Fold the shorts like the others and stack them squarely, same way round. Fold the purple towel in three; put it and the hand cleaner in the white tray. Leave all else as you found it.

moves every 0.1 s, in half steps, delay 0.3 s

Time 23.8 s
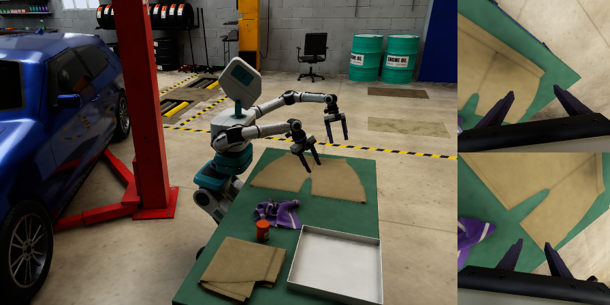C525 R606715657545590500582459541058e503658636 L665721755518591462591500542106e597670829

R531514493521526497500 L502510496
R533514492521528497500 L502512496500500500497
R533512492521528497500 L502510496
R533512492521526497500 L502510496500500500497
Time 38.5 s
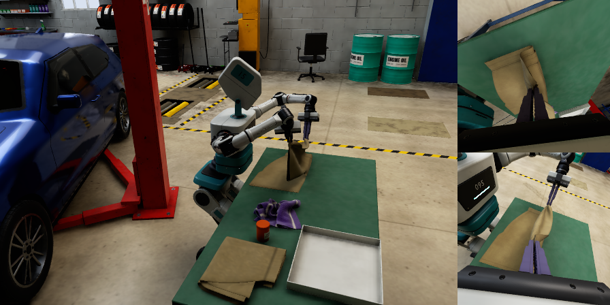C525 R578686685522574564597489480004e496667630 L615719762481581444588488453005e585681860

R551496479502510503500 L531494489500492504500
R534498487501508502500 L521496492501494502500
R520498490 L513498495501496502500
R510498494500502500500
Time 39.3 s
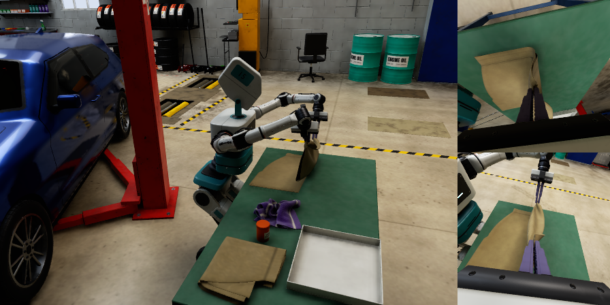C525 R598683677526573564594495468004e511663636 L627717758482580442593495463005e591680852

hold
hold
hold
hold
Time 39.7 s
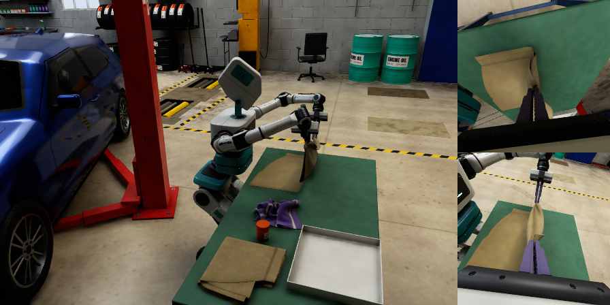C525 R598683677526573564594495467004e511663636 L627717758482580442593495463005e591680852

hold
hold
hold
hold
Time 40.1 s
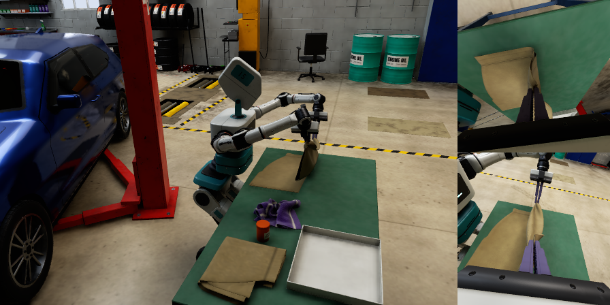C525 R598683677526573564594495467004e511663636 L627717758482580442593495463005e591680852

hold
hold
hold
hold
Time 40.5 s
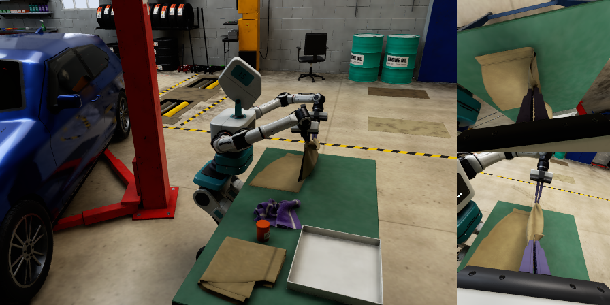C525 R598683677526573564594495467004e511663636 L627717758482580442593495463005e591680852

hold
hold
hold
hold
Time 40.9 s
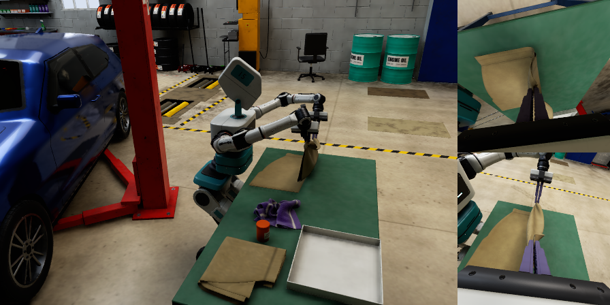C525 R598683677526573564594495467004e511663636 L627717758482580442593495463005e591680852

hold
hold
hold
hold
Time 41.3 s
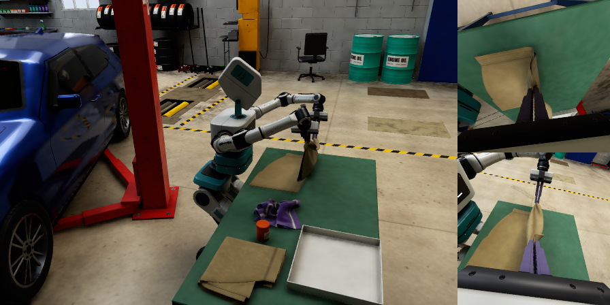C525 R598683677526573564594495467004e511663636 L627717758482580442593495463005e591680852

hold
hold
hold
hold
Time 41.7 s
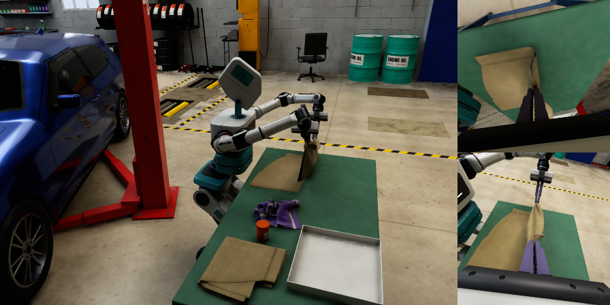C525 R598683677526573564594495467004e511663636 L627717758482580442593495463005e591680852

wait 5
R517500493 L508500498501498502500
R536500486501502502500 L516500495e505492488
R550502482502504503500 L524502493501498502500e508492482
R553506480501506502500 L525502492499496503500e511498479
R545508482503508501500 L521504492499494503500e508500486
R531510489 L513504495
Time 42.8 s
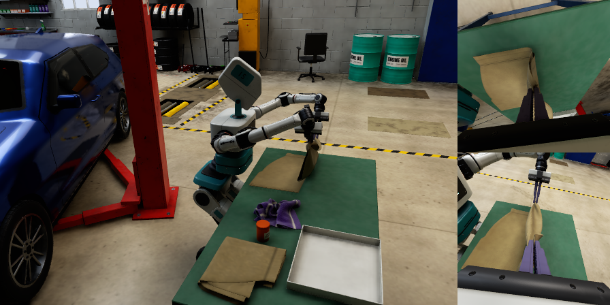C525 R603683675526572564594496467004e515663638 L629717757481580443593496464005e591679850

R504514500 L502504499
R481520507497498499500 L493504504501502497500
R459522513496494498500 L483502507501506497500
R448522519495490496500 L477502509500508496500
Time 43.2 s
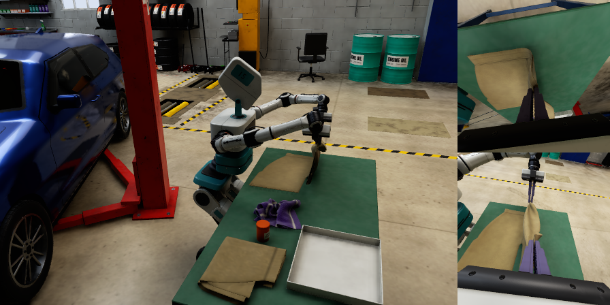C525 R611685673528571564593497463004e524664644 L633718756482579442594497467005e593679847

R447518520495488496500e447504473 L474502511499508494500
R448514522495488496500 L476502510499510494500
R449514521495486496500 L476502510500510493500
R451514520495486496500 L475504508500510493500
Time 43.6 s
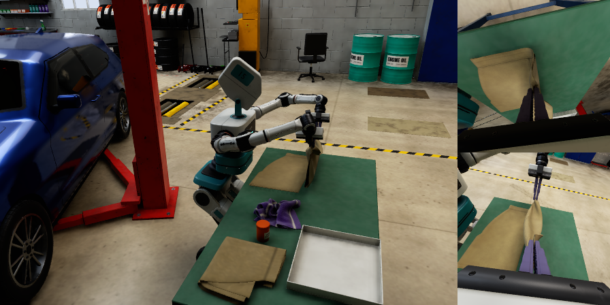C525 R604690675526573563594494467004e515666637 L630719757482580443593495463005e592679850

R450516518495486496500 L476504510499510494500
R450518518494486494500 L474506511499510494500
R453522519496486493500 L474508511499510494500
R453522519497486495500 L474508511499512494500
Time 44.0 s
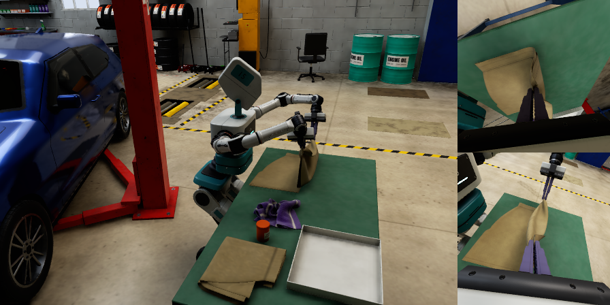C525 R591694680523574563597489478004e506668632 L623719759482581444589489456005e589680854

R454524516495486496500e468510489 L474510511499512494500e486498515
R454526516494484494500e467510492 L474512511499512491500e487500517
R455526518496484493500e469514491 L476510510498510492500
R456526517497486495500 L477512509499510494500
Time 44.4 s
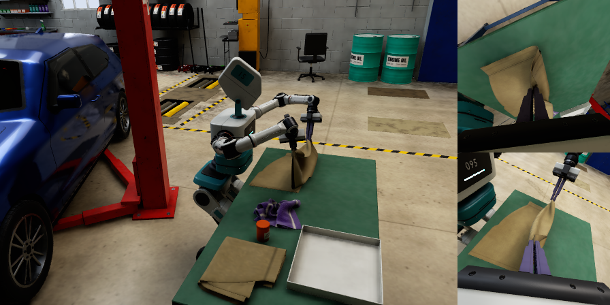C525 R580699684520575562598483488004e497671628 L618721762482581444584484449005e587682858

R455528515497486495500 L480512510499510494500
R455528515496486493500 L479514508498512492500
R456530517496486493500 L479514508496512493500
R456532517496486493500 L480514510497510495500
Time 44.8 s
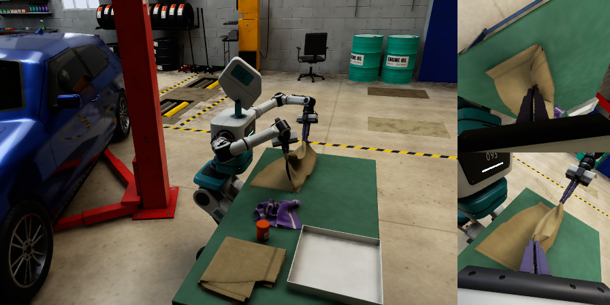C525 R571704687518576562598479498004e490674626 L613724763482581445579479443005e584683862

R458532516497488495500 L480516510499510494500
R460532515499488494500 L479516508498510492500
R460534515499488494500 L482516508496510493500
R462534514497488495500 L482518508497510495500
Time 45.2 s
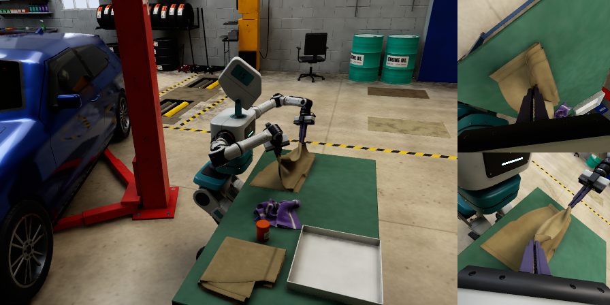C525 R560712691516577561596472510004e483679624 L608727766482581444573473437005e581685866

R462536514496488493500 L482520508497510495500
R462536514498488492500 L482520508497510495500
R463538513499486494500 L482520508497508495500
R465540511499486494500 L483520507498508492500
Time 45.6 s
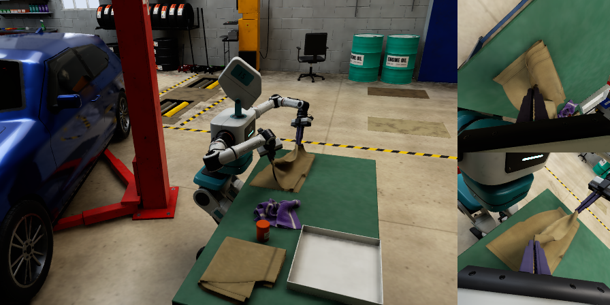C525 R552719694514578562593468519004e476684624 L603731767482581444566468432005e578687869

R466540513499488494500 L483522507496510493500
R468540512498488492500 L483522507497510495500
R468542509498488492500 L485524506497510495500
R470544508499488494500 L485526506496510493500
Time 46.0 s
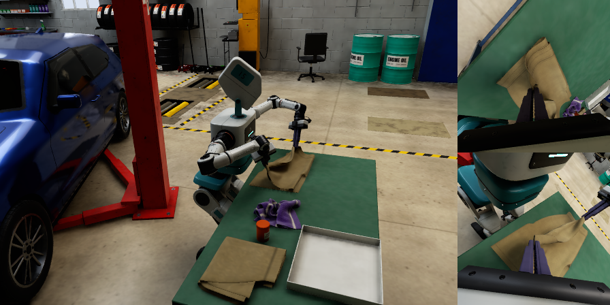C525 R544727697513577562589463527004e468689624 L600735769482580443561464429005e575690872

R475546508499486494500 L487526505496510493500
R478548506499486491500 L490528506494510494500
R486542504499488491500 L493526504494510494500
R489534502499490494500 L495522503495508496500
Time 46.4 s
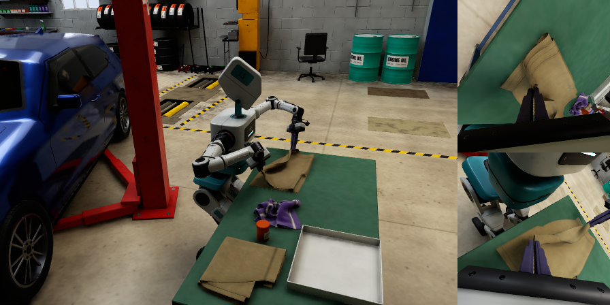C525 R537738699512577563583458536004e462694625 L596742770481579442552458426005e572692874

R494524501498492497500 L497516502498506497500
R496516500499496498500 L498510501499504498500
L500504500499502498500
hold
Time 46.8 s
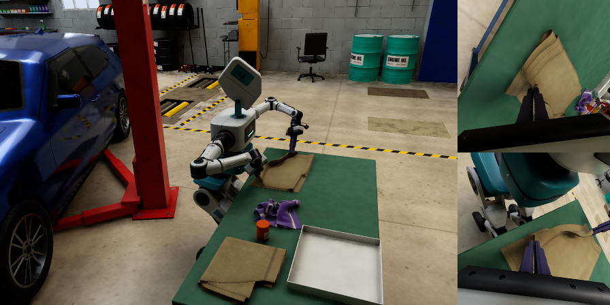C525 R534747700510576564577454543004e458696627 L594747771480578441546454424005e570694876

L500500500
hold
hold
R500500500500498500500
hold
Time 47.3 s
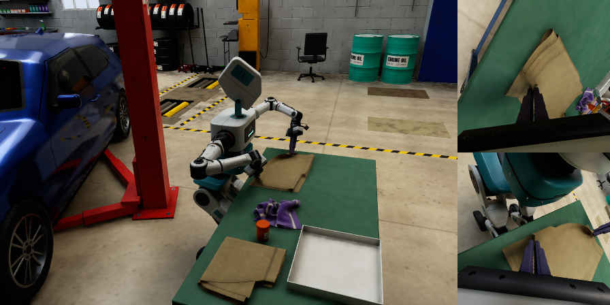C525 R533748700510577564577453544004e458696627 L594748771480578440544453424005e570694876

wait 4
R500498500500500500514 L500498500500500500513
R500496500500500500527 L500496500500500500529
L500496500
R499496498500500500529 L500496500500500500521
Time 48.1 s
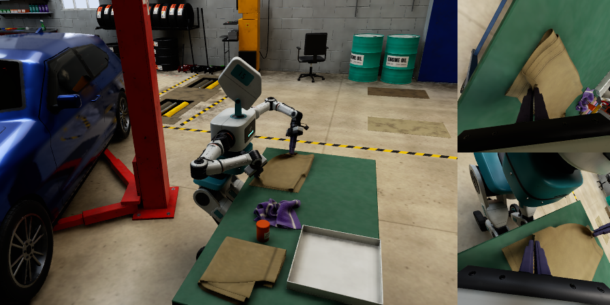C525 R533748700510577564576453545004e458696626 L594748771480578440544453424005e570694876

R494496494 L497494507
R488498488 L495494515
R481496483 L494494525
R476494479e460520519 L492492533
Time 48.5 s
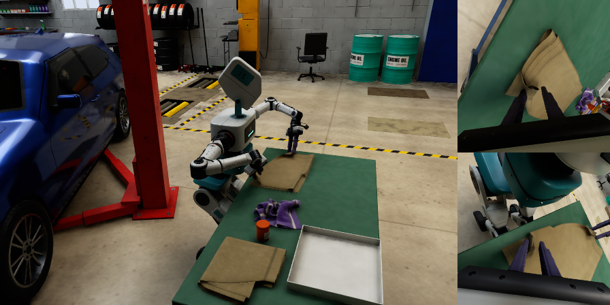C525 R533747700510577564577453544033e458696627 L594747771480578441545453424041e570694876

R470492473 L488488539
R466490469 L487484545
R464482468500500500500 L486478548
R464472468500500500506 L485470546500500500504
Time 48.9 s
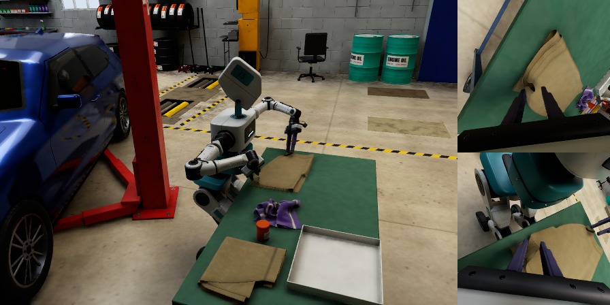C525 R528746695510576564576453544033e451699629 L592745777481578440545453424041e565695880

R469458472 L487458540
R475446478500498500512 L491450536501502502510
R485440486 L493446527
R491442493501500502506 L495446519
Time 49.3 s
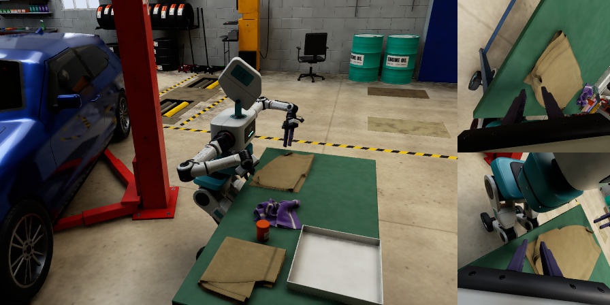C525 R521741688511576564576453544033e441703635 L589739788481578440545452424041e555696885

R496454498 L497456511500500500500
R500468500 L499470505
R501484502500498500500 L498486501
R500496500 L500496500
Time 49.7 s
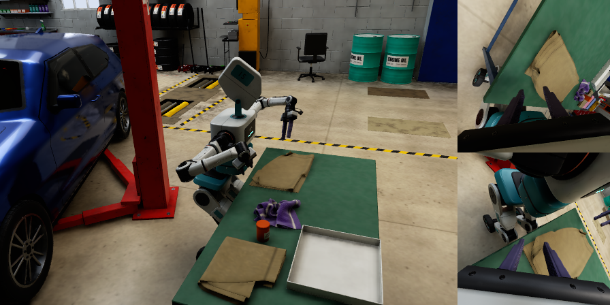C525 R518728685511576564576453544051e440704635 L588727793480578440544453424051e551696886

hold
hold
R506502506496500505497 L502502496506500499497
R512502509491500508491 L506502490512498497491
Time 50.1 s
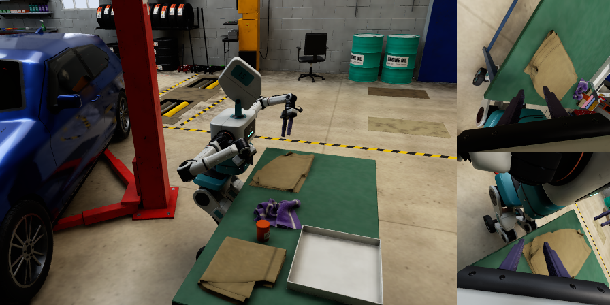C525 R518725685510576564576453545051e442703634 L587724794480578440544453424051e552696886

R522504513484500512500 L510504485520498498500
R529506518477502516484 L512506481526498496484
R533508520475502520500 L515508477529496494500e564470460
R532510518475500520492 L515510475532496495492e569462452
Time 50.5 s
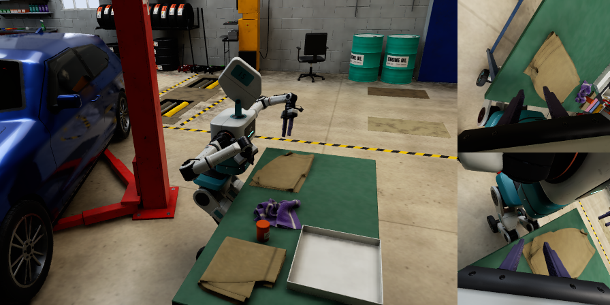C525 R519725686507579561577457546051e446701632 L588725793481581444544456422051e555695885

R532510518475500520500e605440482 L515510475534496494500
R532510518475500520493e608436494 L514510473532496495493
R532510518475500520500 L514510473531496493500
R530512519476500519493 L512512474531496493493
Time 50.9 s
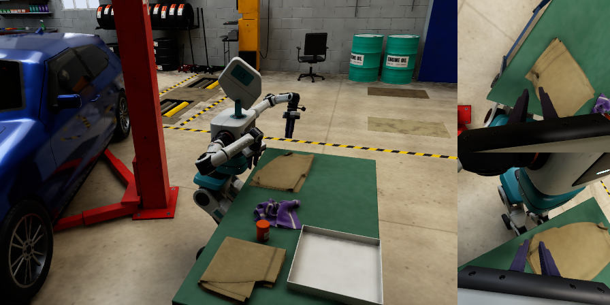C525 R526727691494590542583481553027e467690625 L591727787485593466545476414027e569689876

R529514518476502519500 L511514472532496495500
R531516517475502520495 L512514470532496495495
R532518518475500517500 L514516469529496494500
R530520519479500515494 L514520469525498495494
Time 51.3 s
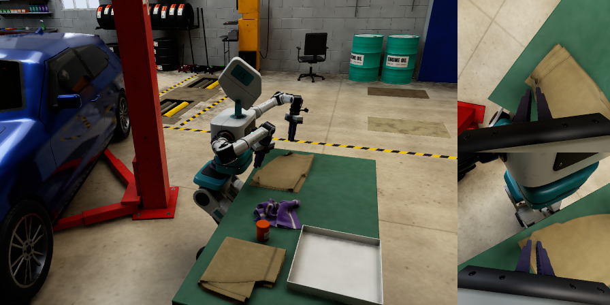C525 R532729695481595526584502555013e492676626 L594729782489599487547493412013e584680862

R530538519487500510500 L512538465517500497500e526494434
R531556521 L509558460e519508454
R526554517 L507558465
R519546512e520512507 L505548476
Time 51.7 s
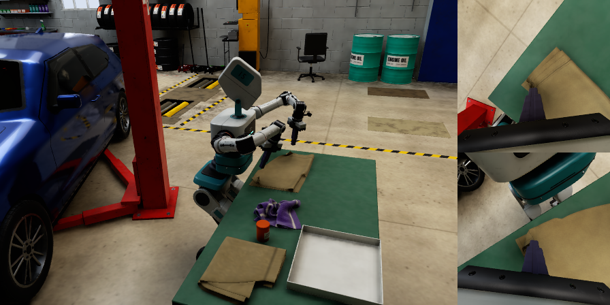C525 R540734700466594506582526551000e514669635 L598734774493599511550513414000e594675843

R506538506 L499538491
R492530498 L495530503
R484518493 L492518510
R480508491 L491508512
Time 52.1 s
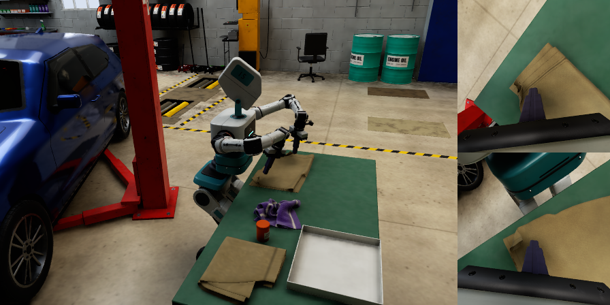C525 R545746703466594506582527551000e524672639 L599746768493599513550515414000e598678834

R477502488 L491502517
R475500485 L491502517
R474500483 L491500517
R472500484 L490500518
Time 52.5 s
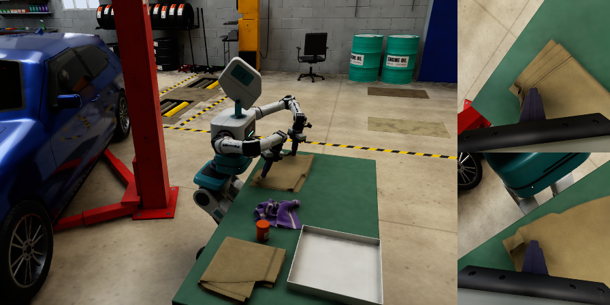C525 R541750701466594506582526551000e522675637 L597749770493599512550514414000e598680836

R471500487 L490502518
R473502486 L490504518
R473504486 L490504518
R473504486 L490506518
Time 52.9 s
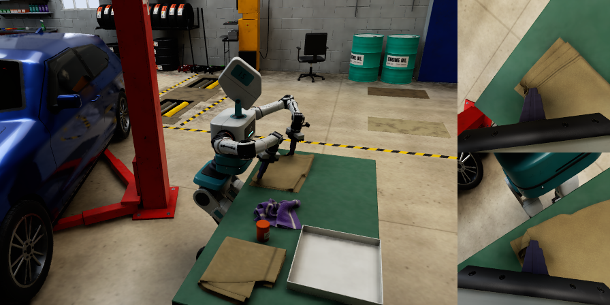C525 R535750698467594506582526551000e516675633 L595749774493599512550514414000e596680840

R476504486 L490508518
R476506486 L490508515
R476506486 L492510514
R479506489 L492510514
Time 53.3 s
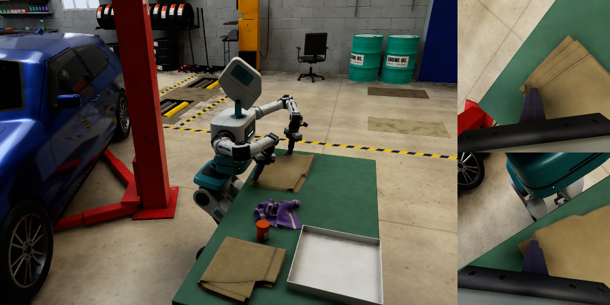C525 R529750695466594506582526551000e509677630 L593751778493599512549514414000e595681844

R486506492 L494508510
R491504493 L497506507
Re496494500 L498504504
hold
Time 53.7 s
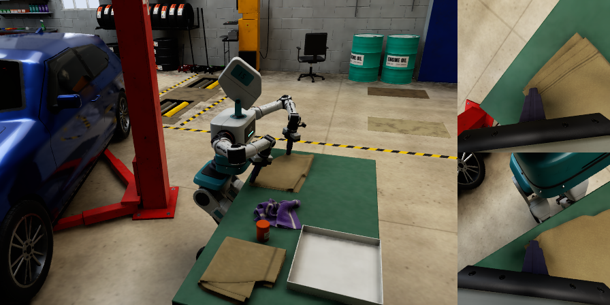C525 R525752692467594506582526551000e504679628 L591752780493599512550514414000e594683847

R500500500
L500502500
R500498500 L500500500
R503484501 L501486502
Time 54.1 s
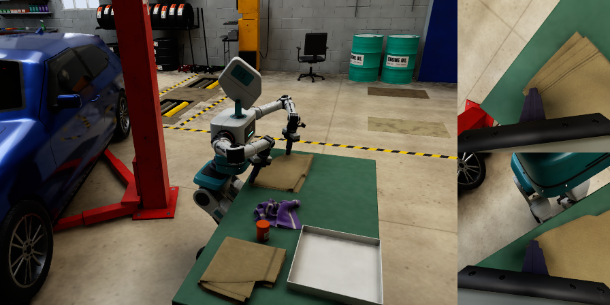C525 R524752691466594506582526551000e502678627 L590753781493599512550514414000e593683848

R507466503500500500510 L502468503500498500510
R511450507501498497507 L501450506498498501507e489478513
R518440508500494496516 L503436510495496503516e483474519
R529440510499486491500 L508434514490490506500
R540446513501480486518 L514438515485486509524
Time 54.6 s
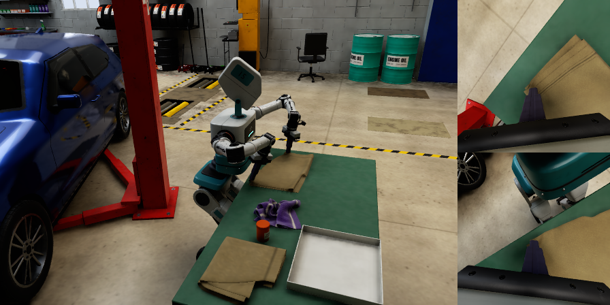C525 R525748691466594506582526551000e502677628 L591750782493599512550514415000e593682848

R552450518501478483500 L521440520484484512500
R562452522501478483535e531464526 L528442523484484512535
R571456525501478483500 L536446530483482510500
R580460529500478481512 L542450536483482510512
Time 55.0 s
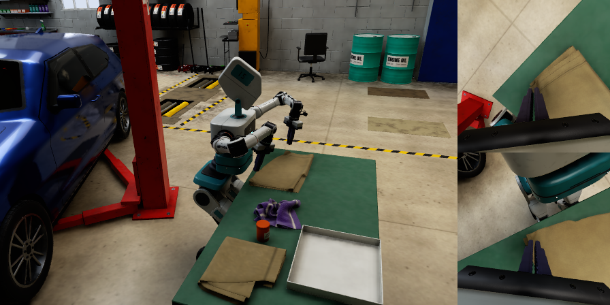C525 R531735694473596503578520559006e505670631 L592735784488599504555509417006e588679855

R591468532499478482500 L550456538484484512500
R597476533500478484508 L554462540486484511508
R591484532502482485500e547488537 L551474539486486508500
R576490527501486486503e536490532 L544482535488488507503
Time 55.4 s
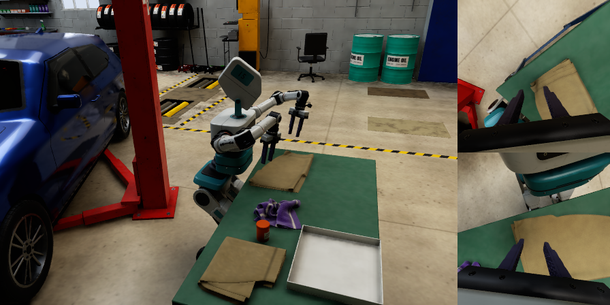C525 R549724701488599500567508573053e513663637 L601722792480597486567503425053e582680864

R555496518500490488500e525496522 L531488526493492504500e494498506
R536500514500492493500e517500513 L521494516497496502500
R517500506 L510496506
hold
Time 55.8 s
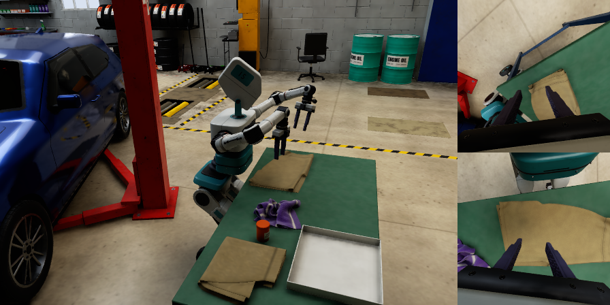C525 R567721708498600499557502582064e525660646 L612716801475593473574500432064e579682867

hold
hold
hold
B499500501
